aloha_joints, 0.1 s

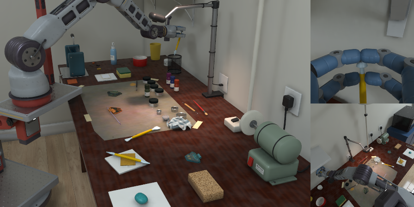R joints -69 53 80 -2 -34 91, 633 853 229, 34 93 -15, 94 -35 1, 0, tips 18 -8 130, 18 5 130, -18 10 131, -18 -11 131. Torso joints 349. Base. Camera 1383 -991 648, -41 82 -40, 89 45 0
[-1.196, 0.925, 1.391, -0.036, -0.600, 1.585, 0.00, 0.018, -0.008, 0.130, 0.018, 0.005, 0.130, -0.018, 0.010, 0.131, -0.018, -0.011, 0.131, 0.349, 0.000, 0.000, 0.000]

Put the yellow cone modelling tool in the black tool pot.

[-1.195, 0.987, 1.409, -0.033, -0.696, 1.581, 0.00, 0.018, -0.007, 0.129, 0.018, 0.002, 0.128, -0.018, 0.006, 0.129, -0.018, -0.007, 0.129, 0.349, 0.000, 0.000, 0.000]
